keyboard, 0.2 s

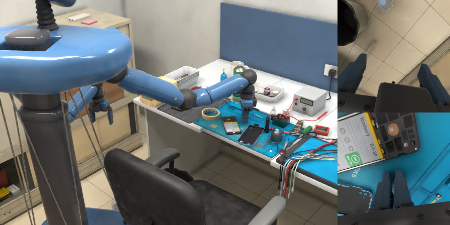R 322 1008 1709, -3 100 0, 4 0 100, 9. L -404 1090 1894, 4 100 2, -95 3 31, 94. Base. Camera 1774, -2 49 87, 100 4 0

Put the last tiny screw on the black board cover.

R> d1 x3
